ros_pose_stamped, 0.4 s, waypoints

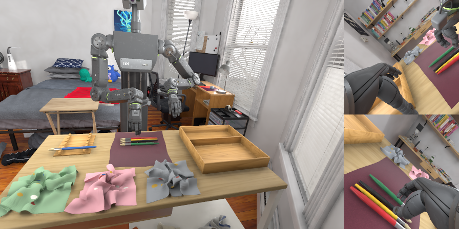R 445 -9 61, 1 -1 -100, 100 -3 1, 20, tips 13 23 105, 20 56 106, 6 55 106, -8 34 55, -18 33 50. L 360 198 128, 26 0 -97, -97 0 -26, 81, tips 13 10 103, 18 -89 104, 3 -90 105, -11 -90 102, -24 -88 86. Base. Camera 1273 -71 499, -89 26 -37, 25 96 8
right_pose: {position: {x: 0.4449, y: -0.0093, z: 0.0607}, orientation: {x: 0.718, y: 0.696, z: 0.004, w: 0.007}}
right_gripper: {position: 0.0198}
right_thumb: {thumb_x: 0.0127, thumb_y: 0.0230, thumb_z: 0.1050}
right_index: {index_x: 0.0203, index_y: 0.0555, index_z: 0.1059}
right_middle: {middle_x: 0.0056, middle_y: 0.0554, middle_z: 0.1056}
right_ring: {ring_x: -0.0081, ring_y: 0.0338, ring_z: 0.0552}
right_little: {little_x: -0.0175, little_y: 0.0328, little_z: 0.0499}
left_pose: {position: {x: 0.3598, y: 0.1977, z: 0.1275}, orientation: {x: -0.702, y: 0.701, z: -0.092, w: 0.092}}
left_gripper: {position: 0.0806}
left_thumb: {thumb_x: 0.0126, thumb_y: 0.0104, thumb_z: 0.1033}
left_index: {index_x: 0.0177, index_y: -0.0891, index_z: 0.1042}
left_middle: {middle_x: 0.0033, middle_y: -0.0896, middle_z: 0.1052}
left_ring: {ring_x: -0.0105, ring_y: -0.0901, ring_z: 0.1021}
left_little: {little_x: -0.0236, little_y: -0.0879, little_z: 0.0857}
base: {forward: 0.0000, left: 0.0000, turn_left: 0.000}

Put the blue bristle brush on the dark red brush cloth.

right_pose: {position: {x: 0.4785, y: -0.1608, z: 0.0646}, orientation: {x: 0.702, y: 0.705, z: 0.074, w: 0.075}}
right_gripper: {position: 0.0203}
right_thumb: {thumb_x: 0.0128, thumb_y: 0.0225, thumb_z: 0.1050}
right_index: {index_x: 0.0203, index_y: 0.0550, index_z: 0.1059}
right_middle: {middle_x: 0.0056, middle_y: 0.0557, middle_z: 0.1056}
right_little: {little_x: -0.0178, little_y: 0.0333, little_z: 0.0495}
left_pose: {position: {x: 0.3598, y: 0.1970, z: 0.1276}, orientation: {x: -0.701, y: 0.701, z: -0.091, w: 0.092}}
base: {forward: -0.0001, left: 0.0000, turn_left: 0.000}
